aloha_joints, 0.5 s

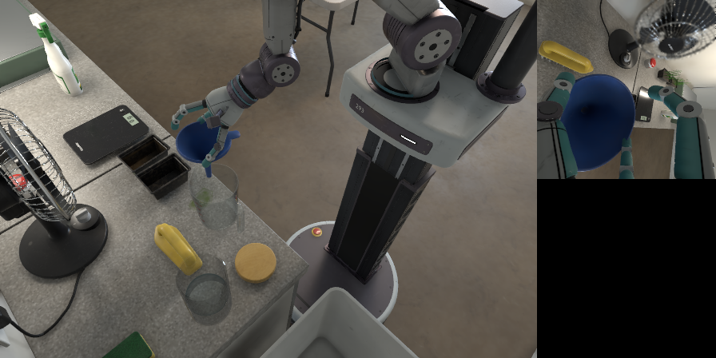R joints 33 44 139 -52 59, 419 -230 318, 64 -42 -64, -19 -90 39, 102, tips 0 -69 122, 31 18 124, -60 34 122. Torso joints 919. Camera 674 256 858, -43 -44 -79, -73 68 2
[0.572, 0.765, 2.417, -0.914, 1.031, 0.86, 0.000, -0.069, 0.122, 0.031, 0.018, 0.124, -0.060, 0.034, 0.122, 0.919]

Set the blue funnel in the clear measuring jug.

[0.569, 1.020, 2.351, -1.091, 1.040, 0.73, -0.001, -0.055, 0.126, 0.030, 0.018, 0.124, -0.036, 0.026, 0.127, 0.919]
